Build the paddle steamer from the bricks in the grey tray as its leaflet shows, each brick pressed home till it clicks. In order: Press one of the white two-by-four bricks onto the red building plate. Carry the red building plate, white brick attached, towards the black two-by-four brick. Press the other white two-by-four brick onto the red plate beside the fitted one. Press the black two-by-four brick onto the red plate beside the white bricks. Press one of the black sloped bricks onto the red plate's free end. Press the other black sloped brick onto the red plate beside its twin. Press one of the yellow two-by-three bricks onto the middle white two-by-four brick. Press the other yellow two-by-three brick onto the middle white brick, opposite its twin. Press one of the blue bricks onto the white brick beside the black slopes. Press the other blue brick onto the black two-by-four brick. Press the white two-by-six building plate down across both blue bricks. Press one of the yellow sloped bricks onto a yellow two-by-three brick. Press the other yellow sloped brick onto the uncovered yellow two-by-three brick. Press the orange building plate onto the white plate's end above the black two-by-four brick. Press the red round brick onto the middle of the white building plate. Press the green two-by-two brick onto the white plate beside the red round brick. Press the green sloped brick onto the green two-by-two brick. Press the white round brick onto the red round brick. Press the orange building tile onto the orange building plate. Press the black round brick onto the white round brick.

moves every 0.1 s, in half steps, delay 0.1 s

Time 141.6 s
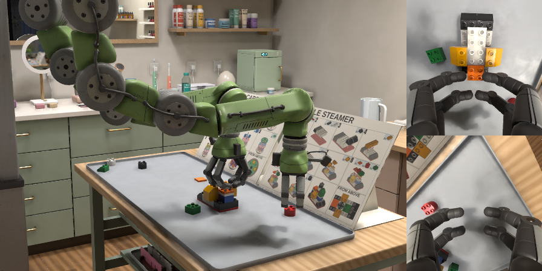C513 R555617560500600500472500404031t518476631i518524631m482524631r482476631e481553537 L515616594500600500585500552030t519523630i518476630m482486631r482514631e438562604

R506514590500584500500 L436476561500488500500i500497500
R507518595501588498500 L421484573499486502500t500499500i500502500
R506520592501588498500 L412490580499484502500i500503500
R504520579501578498500 L408496585501484503500
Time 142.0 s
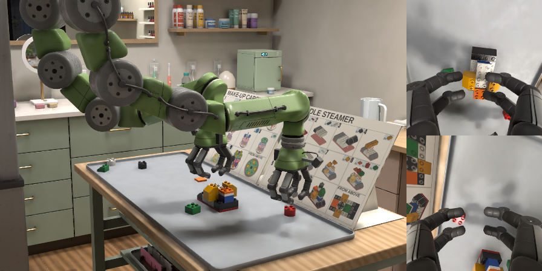C513 R557621579500600500421500439031t518476631i518524631m482524631r482476631e487552546 L500612609501600499580500560034t519524630i518475630m482476631r482524631e424568610

R504518563501564498500 L408500585501482503500
R503514544503544499500 L408504583501482503500
R502508529503528499500 L408504583502484501500
R499502513501514498500 L410504584502484501500
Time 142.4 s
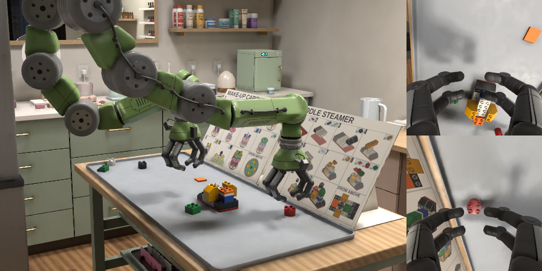C513 R558625590500600500405500470031t518476631i518524631m482524631r482476631e491549553 L481612627501600500572500570032t519524630i518476630m482476631r482524631e407572613

R497500503 L408506583501482503500
L408506583501482503500
L408508583501484503500
L410510585502484501500
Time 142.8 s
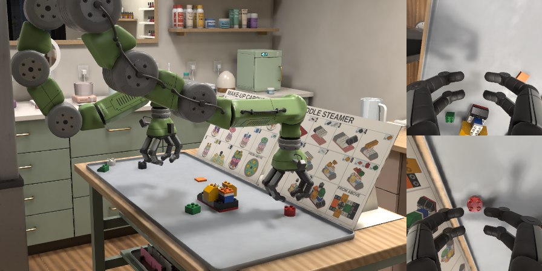C513 R558625590501600500404500472031t518476631i518524631m482524631r482476631e491549553 L462613644501600499563500578032t519524630i518476630m482476631r482524631e395573612

L410512585502482501500
L408512585501482503500
L408512583501482503500
L408512583501484503500
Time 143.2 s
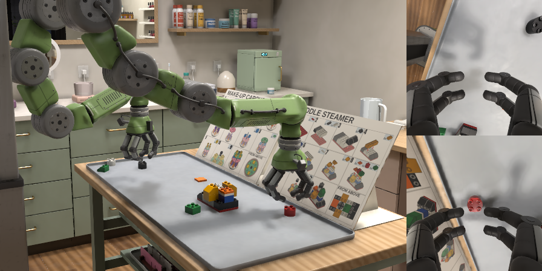C513 R558625590501600500404501472031t518476631i518524631m482524631r482476631e491549553 L445615660501600499553500585032t519524630i518476630m482476631r482524631e390573610

L408514583501484503500
L408514585504482501500
L410514584504484501500
L421512573501486503500
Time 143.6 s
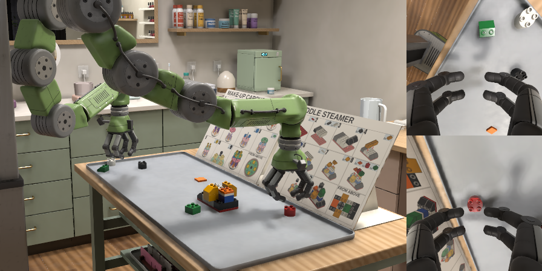C513 R558625590501600500404501472031t518476631i518524631m482524631r482476631e491549553 L424619680501600499541500591032t519524630i518476630m482476631r482524631e391573612

L435510559501488503500
L454508542502492501500
L470504527502494501500
L484500513
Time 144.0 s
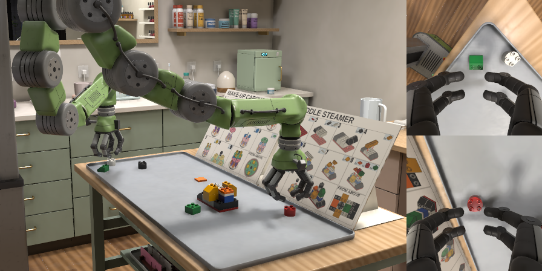C513 R558625590501600500404501472031t518476631i518524631m482524631r482476631e491549553 L414620689501600499535500594032t519524630i518476630m482476631r482524631e392573617

hold
hold
hold
hold
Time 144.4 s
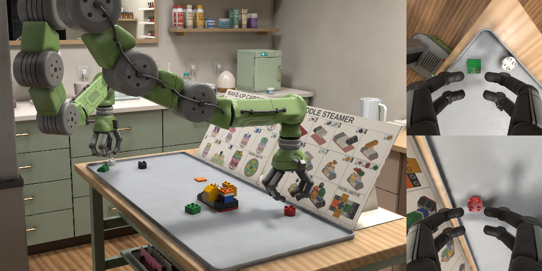C513 R558625590501600500404501472031t518476631i518524631m482524631r482476631e491549553 L413621690501600500535500594032t519524630i518476630m482476631r482524631e392573617

hold
R499498497 L499500497
R500498496 L500500496
hold
L499498497
hold
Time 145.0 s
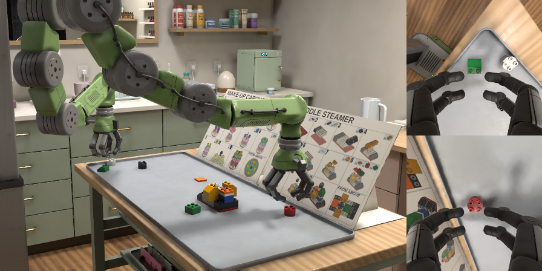C513 R558625590501600500404501472031t518476631i518524631m482524631r482476631e491549553 L413621690500600500535500594032t519524630i518476630m482476631r482524631e392573617

R498500499
R496504499
R494510498
R494516498
R496518499
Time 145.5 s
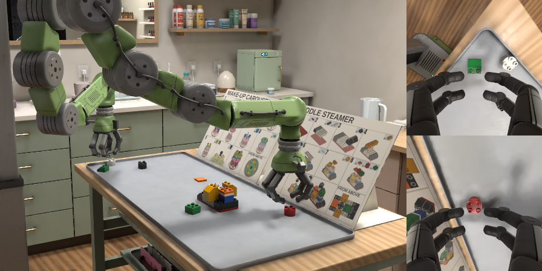C513 R558627590501600500404501472031t518476631i518524631m482524631r482476631e491550553 L413621690501600500535500594032t519524630i518476630m482476631r482524631e392573617

R498514499
R499508497
R499502497
R499500497
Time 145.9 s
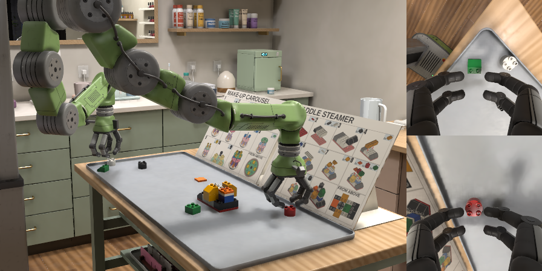C513 R558629590500600500404500472031t518476631i518524631m482524631r482476631e492550553 L413621690500600500535500594032t519524630i518476630m482476631r482524631e392573617

hold
hold
R499500497500502500500t500505500i500495500m500495500r500505500
hold
Ri500495500m500495500r500505500
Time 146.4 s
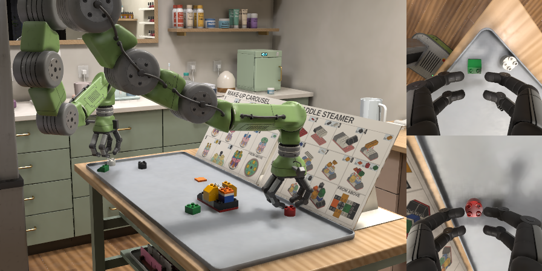C513 R558630590500600500404500472024t518480631i518520631m482521631r482479631e492550553 L413621690501600500535500594032t519524630i518476630m482476631r482524631e392573617

Rt500503500i500495500m500495500r500505500
R498498499i500495500m500495500r500505500
Rt500503500i500495500m500495500r500506500
Rt500503500i500495500m500495500r500506500
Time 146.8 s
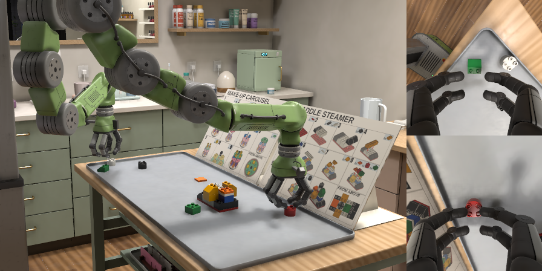C513 R558630590501600500404500472017t518483631i518516631m482515631r482485631e492550553 L413621690501600500535500594032t519524630i518476630m482476631r482524631e392573617

Rt500499500i500500499m500495500r500506500
Ri500500499m500495500r500506499
Rm500495500r500506499
Rm500495500r500505500
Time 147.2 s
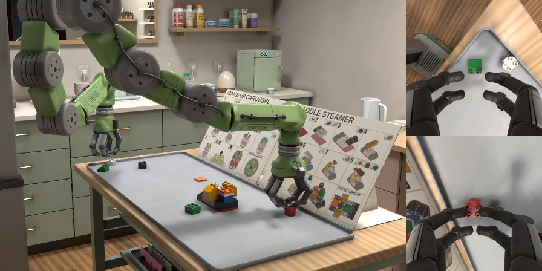C513 R558630590500600500404500472018t518482631i518515631m482509631r482492630e492550553 L413621690500600500535500594032t519524630i518476630m482476631r482524631e392573617

Rm500495500r500504500
Rt500505498i500496498m500497498r500502498
Rt500508497i500491496m500493495r500507495
Rt500503500i500499500m500498499r500502499
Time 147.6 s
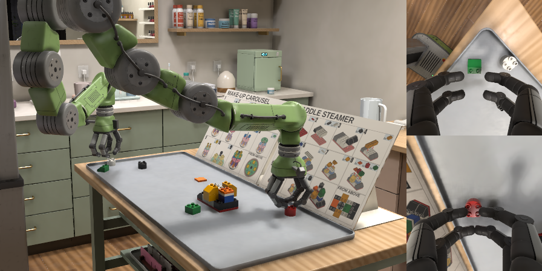C513 R558630590500600500404500472016t518483631i518516631m482506630r482494630e492550553 L413621690501600500535500594032t519524630i518476630m482476631r482524631e392573617

Rt500505497i500494497m500494497r500506497
Rt500508496i500489494m500490495r500510495
Rt500510495i500486492m500487492r500513492
hold
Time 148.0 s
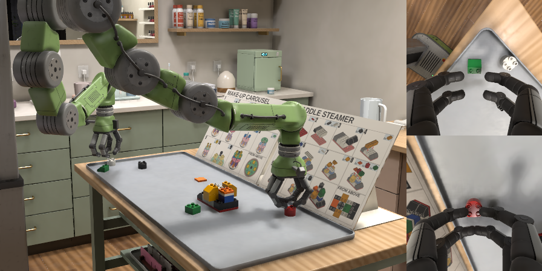C513 R558630590501600500404500472016t518484631i518516631m482506630r482495630e492550553 L413621690500600500535500594032t519524630i518476630m482476631r482524631e392573617

hold
hold
hold
R499492497
R499484497
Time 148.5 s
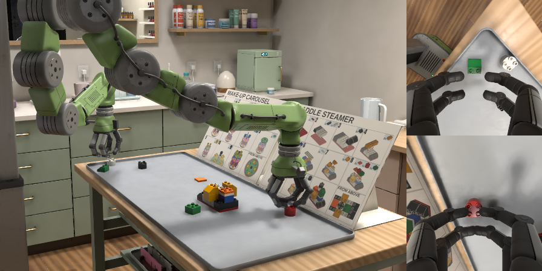C513 R558629590500600500404500472016t518484631i518516631m482506630r482495630e492550553 L413621690500600500535500594032t519524630i518476630m482476631r482524631e392573617

R499480497
R496482500502502501500
R483478506500512500500
R465470512500526500500
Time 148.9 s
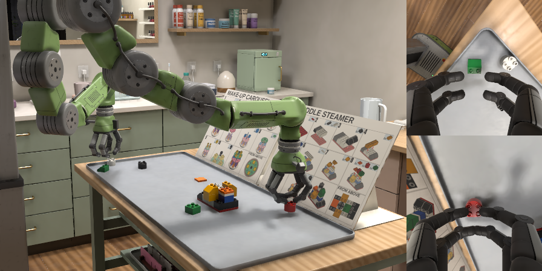C513 R557625591500600500403500476016t518484632i518516631m482506630r482495630e490551553 L413621690500600500535500594032t519524630i518476630m482476631r482524631e392573617

R443456521500546500500
R424444531499562502500
R406436539499576502500
R397436544499584502500
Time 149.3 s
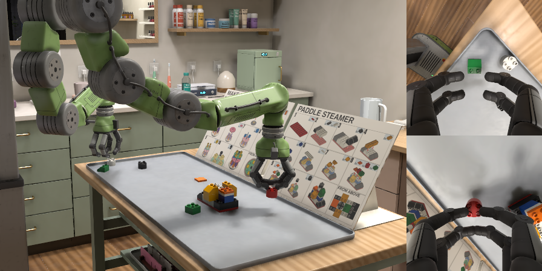C513 R542614597501600500402501518016t518484632i518516631m482506630r482495630e478556552 L413621690500600500535500594032t519524630i518476630m482476631r482524631e392573617

R393450545499588502500
R396470544499588502500
R406498539501578503500
R424518531501562503500
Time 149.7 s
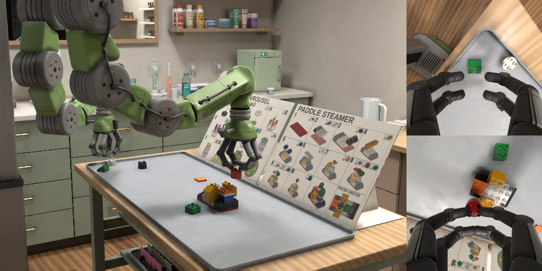C513 R520608606501600500430501572016t518484632i518516631m482506630r482495630e467560552 L413621690501600500535500594032t519524630i518476630m482476631r482524631e392573617

R447524521499544502500
R465516512499528502500
R483508506501514503500
hold
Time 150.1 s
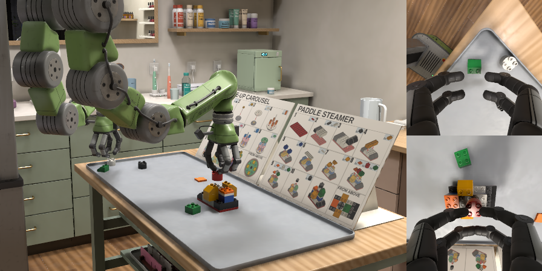C513 R512611610500600499449501586016t518484632i518516631m482506630r482495630e463563552 L413621690500600500535500594032t519524630i518476630m482476631r482524631e392573617

hold
hold
hold
R500506496500502500500
R501512496
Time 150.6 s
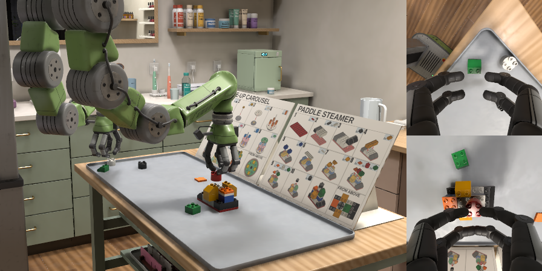C513 R512612610500600500449500586016t518484632i518516631m482506630r482495630e463563552 L413621690501600500535500594032t519524630i518476630m482476631r482524631e392573617

R501516498501502498500
R501516498
R504510491
R508502484
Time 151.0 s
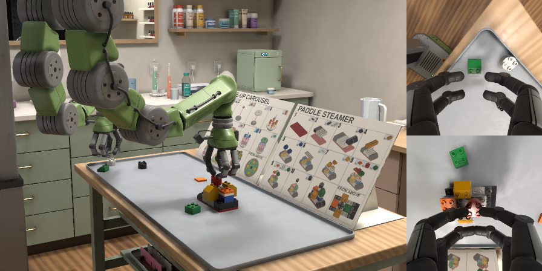C513 R513615610500600500450500587016t518484632i518516631m482506630r482495630e463564552 L413621690501600500535500594032t519524630i518476630m482476631r482524631e392573617

R510498478
R510498478
R507500481
R504502489
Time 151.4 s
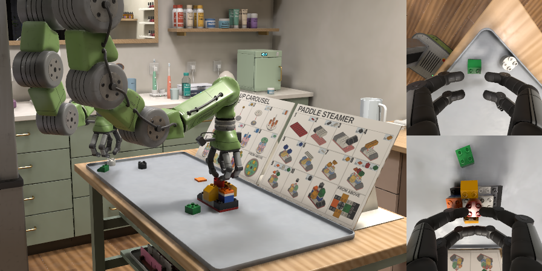C513 R515615606500600500450500587016t518484632i518516631m482506630r482495630e463565550 L413621690501600500535500594032t519524630i518476630m482476631r482524631e392573617

R502502494
R499504497
R499504497
hold
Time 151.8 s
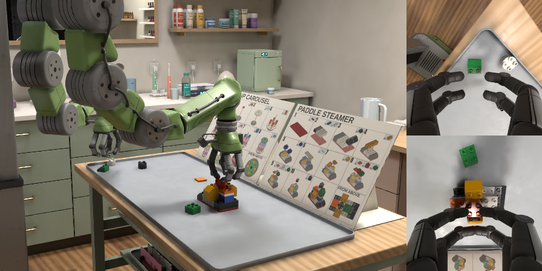C513 R515616605500600500450500587016t518484631i518516631m482506630r482495630e463565549 L413621690501600500535500594032t519524630i518476630m482476631r482524631e392573617

hold
R499506497
R499510497
R499516497
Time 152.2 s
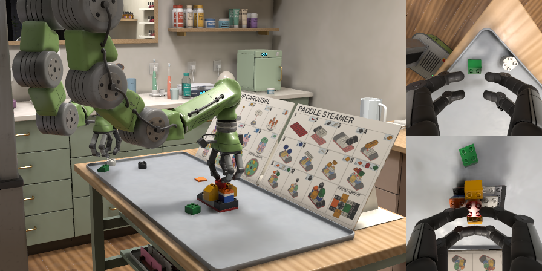C513 R515616605500600500450500587016t518484631i518516631m482506630r482495630e463565550 L413621690501600500535500594032t519524630i518476630m482476631r482524631e392573617

R497522497
R497522497i500487494
R500522496
R500522496
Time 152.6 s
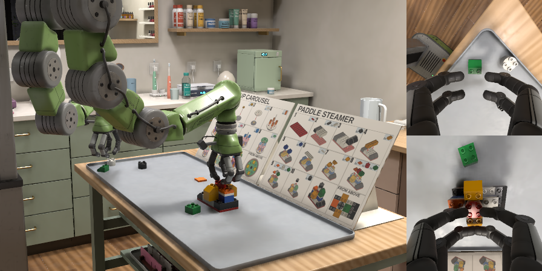C513 R515618605500600500450500587017t518484630i518517630m482506630r482495630e463565550 L413621689501600500535500594032t519524630i518476630m482476631r482524631e392573617

R499520497
R499514497
R499508497
R499506497
hold
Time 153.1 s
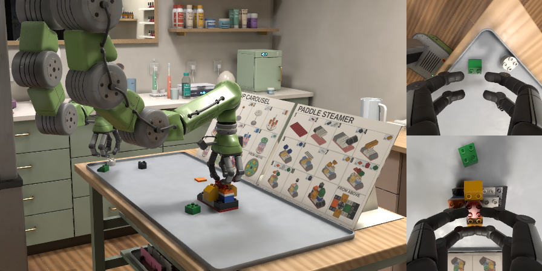C513 R515618605500600500450500587017t518484630i518517630m482506630r482495630e463565550 L413621690501600500535500594032t519524630i518476630m482476631r482524631e392573617

hold
R499506497t500507497i500489496m500491495r500509495
Rt500502499i500496499m500497499r500503499
R499504497t500499500i500501500m500501500r500499500
R499502497t500498500
R499490497t500498500i500503500m500501499r500499499
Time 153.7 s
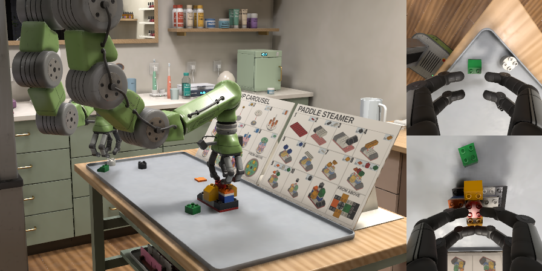C513 R515618605500600500450500587017t518484630i518517630m482507631r482494631e463565550 L413621690501600500535500594032t519524630i518476630m482476631r482524631e392573617

R499478497t500497500i500503500m500502499r500498499
R499482497t500495500i500506500m500507500r500493500
R499492497t500491501i500510500m500516500r500483500
Rt500495501i500507501r500485501
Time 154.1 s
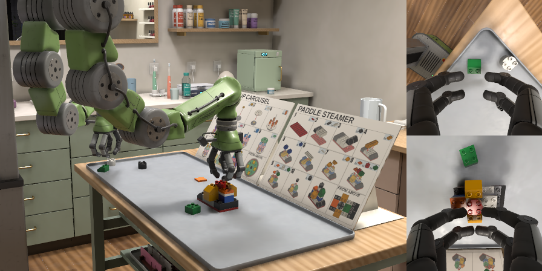C513 R515615605500600500450500587026t518479630i518521630m482512630r482489630e463565550 L413621690501600500535500594032t519524630i518476630m482476631r482524631e392573617

Ri500503500
Rt500501500i500499500
Ri500498500r500498500
Rt500495506i500504506m500506506r500493506
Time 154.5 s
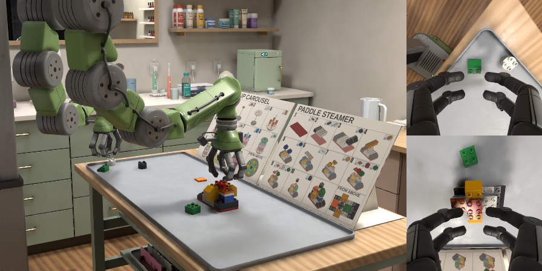C513 R515615605500600500450500587034t518476631i518526630m482524630r482477631e463565550 L413621690501600500535500594032t519524630i518476630m482476631r482524631e392573617

Rt500484513i500519515m500521515r500478515
Rt500466516i500537516m500538516r500462516
Rt500459509i500541509m500541509r500459509
Rm500528502
